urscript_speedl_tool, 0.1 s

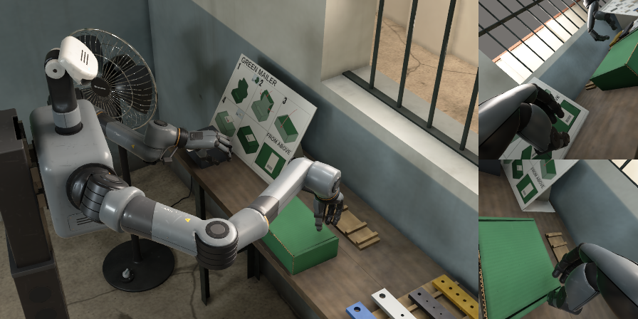R 215 1278 1390, -7 99 -15, 41 17 89, 24, tips 17 27 123, 25 67 125, 6 67 125, -14 68 121. L -67 1296 1703, 52 84 18, -85 52 2, 25, tips 17 -26 124, 25 -67 124, 6 -68 125, -14 -68 121. Base. Camera 1414, -1 61 80, 100 1 0

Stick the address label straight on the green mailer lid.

speedl(in_tool([-0.014, 0.002, 0.001, 0.06, 0.02, -0.09]), a=5) # right
rq_move(189) # right
set_thumb([0.000, 0.000, 0.000]) # right
set_index([0.000, 0.000, 0.000]) # right
set_middle([0.000, 0.000, 0.000]) # right
set_ring([0.000, 0.000, 0.000]) # right
speedl(in_tool([-0.118, 0.176, -0.078, 0.31, -0.23, -0.48]), a=5) # left
rq_move(188) # left
set_thumb([0.000, 0.000, 0.000]) # left
set_index([0.000, 0.000, 0.000]) # left
set_middle([0.000, 0.000, 0.000]) # left
set_ring([0.000, 0.000, 0.000]) # left
set_base([0.000, 0.000, 0.00])
